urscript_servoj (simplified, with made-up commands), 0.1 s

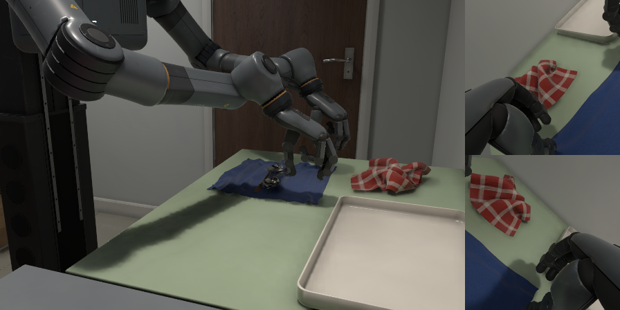R joints 46 31 -75 98 15 -69 77, 555 23 67, 1 0 -100, 99 14 0, 42, tips 17 18 124, 26 76 124, 6 76 125, -13 41 66. L joints 11 48 -32 109 29 -58 31, 557 239 68, -3 -1 -100, -98 21 3, 20, tips 17 -29 124, 25 -65 124, 6 -65 124, -13 -40 67. Torso joints 725. Base. Camera 730 -837 333, -35 90 -26, 93 37 0
right: servoj([0.7989, 0.5361, -1.3022, 1.7046, 0.2648, -1.2023, 1.3513])
right: rq_move(144)
right: set_thumb([0.017, 0.018, 0.124])
right: set_index([0.026, 0.076, 0.124])
right: set_middle([0.006, 0.076, 0.125])
right: set_ring([-0.013, 0.041, 0.066])
left: servoj([0.1899, 0.8410, -0.5549, 1.8961, 0.5147, -1.0075, 0.5426])
left: rq_move(203)
left: set_thumb([0.017, -0.029, 0.124])
left: set_index([0.025, -0.065, 0.124])
left: set_middle([0.006, -0.065, 0.124])
left: set_ring([-0.013, -0.040, 0.067])
set_torso([0.725])
set_base([0.000, 0.000, 0.0000])

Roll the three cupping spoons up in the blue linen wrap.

right: rq_move(143)
right: set_thumb([0.017, 0.017, 0.124])
right: set_index([0.027, 0.076, 0.124])
left: servoj([0.1770, 0.8384, -0.5498, 1.8847, 0.4829, -0.9671, 0.5398])
left: set_thumb([0.017, -0.029, 0.123])
left: set_index([0.025, -0.066, 0.125])
left: set_middle([0.006, -0.066, 0.124])
set_base([0.000, 0.000, 0.0001])
